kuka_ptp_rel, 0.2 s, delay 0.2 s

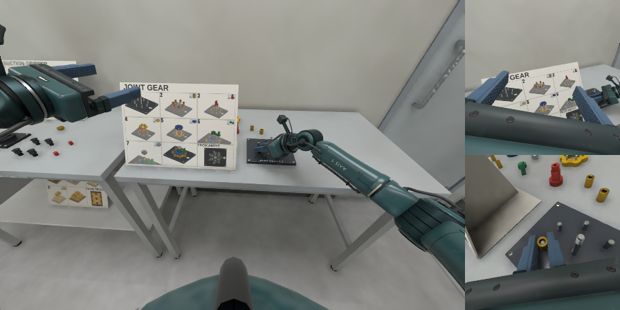R joints 54 32 -54 77 -107 43 -18, 652 -107 886, 56 59 -58, 72 -69 1, 17. L joints 27 77 -4 135 -129 40 26, 482 256 1191, 92 -38 -7, -38 -88 -27, 110. Torso joints 358. Base. Camera 115 0 1296, 77 0 -64, 1 -100 0

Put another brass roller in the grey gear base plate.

R: PTP_REL {A1 -0.04, A2 0.03, A3 0.02, A4 0.05, A5 0.00, A6 -0.06, A7 -0.01}
R: GRIP(37.7)
L: PTP_REL {A1 -0.07, A2 0.03, A3 0.06, A4 0.01, A5 0.00, A6 -0.03, A7 0.02}
